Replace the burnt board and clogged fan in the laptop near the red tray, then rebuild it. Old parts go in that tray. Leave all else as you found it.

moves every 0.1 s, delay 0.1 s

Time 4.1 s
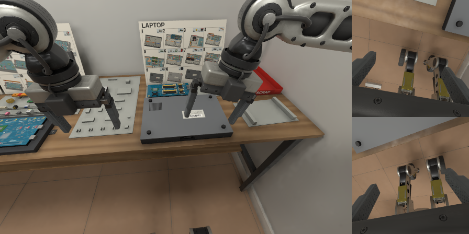C545 R521563313477597493597523499110e603515296 L450565306500600500599500511110e387521272 E494546

R464509489492510516500e498511504
R461508488490511518500e497511504
R460506487488512519500e497512504
R460502486486513520500e496516504
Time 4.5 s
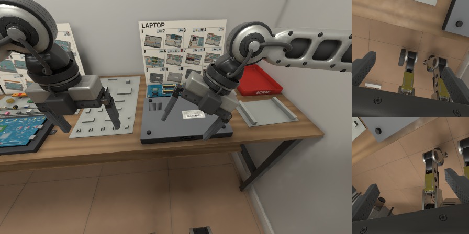C545 R505567308452587486587545479110e601520298 L450565306500600500599500511110e387521272 E494546

R459499486485514521500e496518504
R460495487483515521500e498517503
R462492487480516522500e498518502
R465489489478516522500e496521502
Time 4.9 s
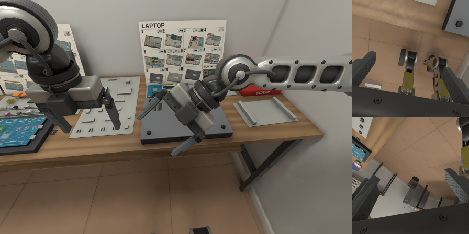C545 R487567302426564481564559450110e599526300 L450565306500600500599500511110e387521272 E494546

R468486492476517522500e495519502
R472483495474518522500e495520501
R476481498473518522500
R482482501472517522500
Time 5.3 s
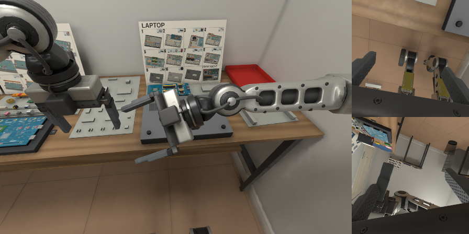C545 R474560298406530486528548417110e598534301 L450565306500600500599500511110e387521272 E494546

R487482505471517522500
R493482510470518522500e496523497
R498485514470518522500e495519498
R504488516470517522500e495521496
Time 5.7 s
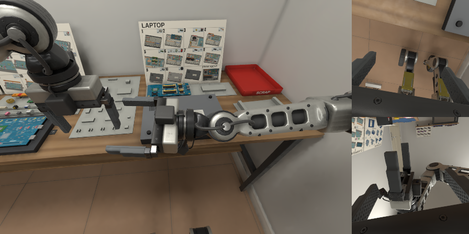C545 R469553301400496506494510401110e596544301 L450565306500600500599500511110e387521272 E494546

R509492518471517522500e495522495
R514496519471518522500e495521495
R519500519472518521500e495521494
R523505519473517520500e496521492
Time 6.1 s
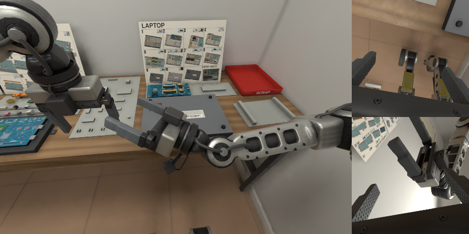C545 R474550309411475538473461412110e594553299 L450565306500600500599500511110e387521272 E494546

R526509517475517520500e496519493
R528512515476517520500e495518493
R529515513478517518500e495518492
R530517510479517517500e496517492
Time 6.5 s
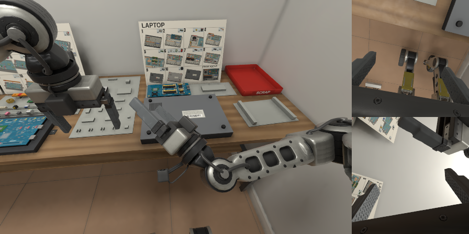C545 R485554316432472568472424441110e592561295 L450565306500600500599500511110e387521272 E494546

R531519507481516516500e496515491
R530520504483516515500e496514492
R529519501485516513500e496514493
R528518499487515512500e496513493
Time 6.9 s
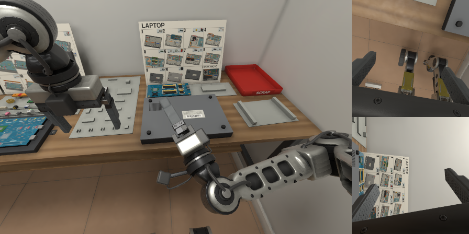C545 R498563319457482588481406471110e591568292 L450565306500600500599500511110e387521272 E494546

R526518498488513511500e497511493
R523517496490512509500e497509493
R521515495492511508500e497508494
R518512495493510507500e498507495
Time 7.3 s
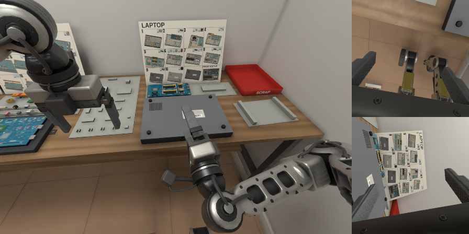C545 R509570317476492597492401490110e590573289 L450565306500600500599500511110e387521272 E494546

R515510496494508505500e498506496
R511508496495506504500e498505497
R508505497497504503500e499503498
R504503498499503501500
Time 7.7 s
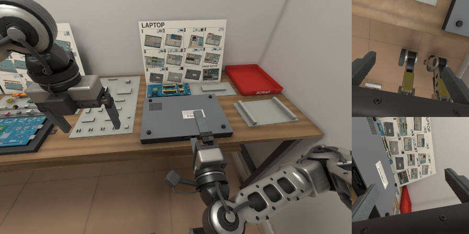C545 R515574316487499599499400499110e590575287 L450565306500600500599500511110e387521272 E494546

hold
hold
hold
R500507504500500500460e504503494
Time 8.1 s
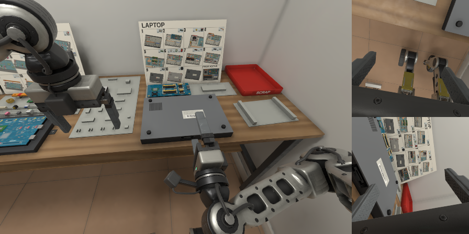C545 R516575315489500599500400500110e589576286 L450565306500600500599500511110e387521272 E494546

R499514507500500500460e506507487
R498517508500500500460e505509485
R498516507500500500460e504509487
R499512506500500500471e502506492
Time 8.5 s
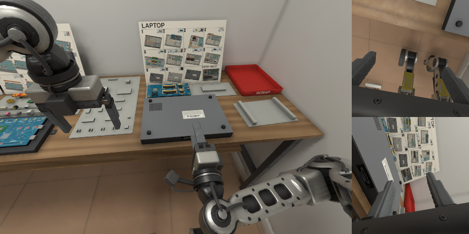C545 R515580318489500599500400500038e591578282 L450565306500600500599500511110e387521272 E494546

R499508504
hold
R499502500
hold
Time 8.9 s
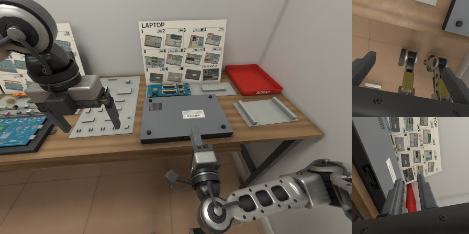C545 R515583320489500599500400499023e591580280 L450565306500600500599500511110e387521272 E494546

hold
hold
R499508502499500501500
R498518504499500502500
R496528507500500504500
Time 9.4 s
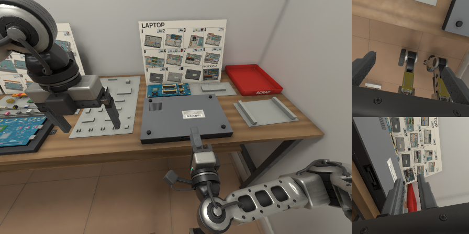C545 R514585320489500599500400500023e591580280 L450565306500600500599500511110e387521272 E494546

R494533511500499505500
R495526516499499505500
R497514518499500505500
R499505513499500504500e497497506
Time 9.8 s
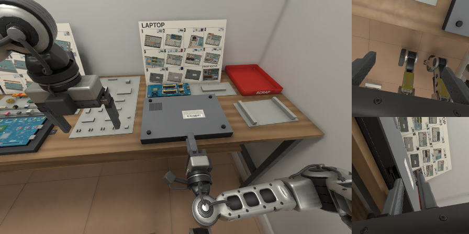C545 R512597325489500599507400501023e589583278 L450565306500600500599500511110e387521272 E494546

R500501507
hold
hold
hold
